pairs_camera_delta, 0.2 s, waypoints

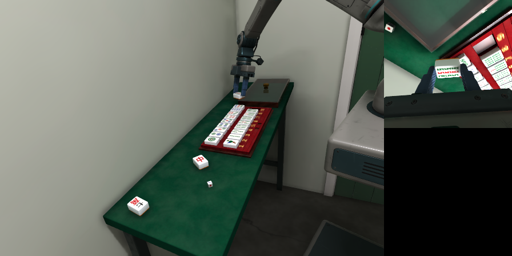R 217 -163 1034, -9 96 27, 46 28 -84, 45. Camera 421, -14 -89 -44

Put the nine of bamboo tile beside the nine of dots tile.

position x=+31 y=+20 z=-36 rotation rx=-6.8 ry=-17.4 rz=-7.1 grip=-9
